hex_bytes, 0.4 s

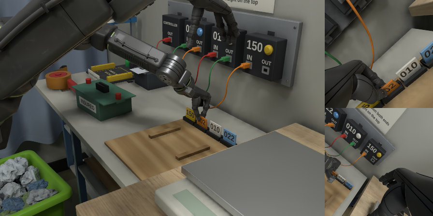R 100 167 742, 0 100 0, 86 0 52, 81, tips 13 -10 103, 18 89 104, 3 90 105, -11 90 102, -24 88 86. L 118 460 973, 4 100 3, -84 5 -54, 0, tips 13 -31 105, 20 -43 106, 5 -44 105, -8 -34 54, -18 -33 49. Base. Camera 512, 0 40 91, 100 1 0

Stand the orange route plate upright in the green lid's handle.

8008008008008008000008008008008008008008008008008008008008008008008017EC6FA800800800FFF7FF7F87F480780E7FB8008008008018017DC7FE7FF7E4800800800
